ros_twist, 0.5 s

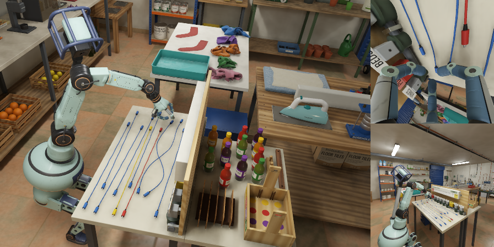R 537 254 86, 54 17 -83, -63 73 -25, 25, tips 0 -23 133, 17 9 133, -17 10 133. Base. Camera 792 -1214 1165, -9 79 -60, 98 17 8

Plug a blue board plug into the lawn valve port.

twist: {linear: {x: -0.006, y: 0.016, z: -0.013}, angular: {x: 0.68, y: 0.39, z: -0.79}}
gripper: {position: 0.002}
thumb: {thumb_x: 0.000, thumb_y: 0.010, thumb_z: -0.003}
index: {index_x: -0.008, index_y: -0.005, index_z: -0.005}
middle: {middle_x: 0.008, middle_y: -0.005, middle_z: -0.005}
cmd_vel: {linear: {x: 0.000, y: 0.000}, angular: {z: 0.000}}
